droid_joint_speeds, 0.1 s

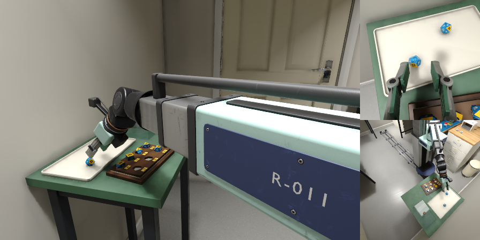R joints 37 89 68 60 20 -47 149, 673 -404 62, 68 -21 -70, -26 -96 3, 37. Torso joints 567. Base. Camera 274 89 337, 26 -92 -31, -96 -26 -2

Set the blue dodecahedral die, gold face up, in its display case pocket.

[-0.13, -0.21, -0.023, -0.023, -0.30, 0.78, 0.64, 0.61, 0.000, 0.000, 0.000, 0.00]
